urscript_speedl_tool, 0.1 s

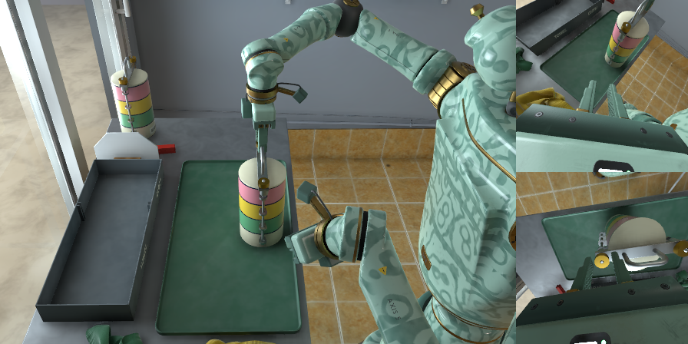R 11 665 912, 0 100 0, 11 0 -99, 34. L 76 644 588, -35 71 62, 87 0 50, 22. Base. Camera 906, 0 64 77, 100 0 0

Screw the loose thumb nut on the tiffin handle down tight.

speedl(in_tool([0.003, 0.005, 0.004, 0.07, 0.03, -0.04]), a=5) # right
rq_move(255) # right
speedl(in_tool([0.000, 0.000, 0.000, 0.00, 0.00, 0.00]), a=5) # left
rq_move(204) # left
set_base([0.000, 0.000, 0.00])
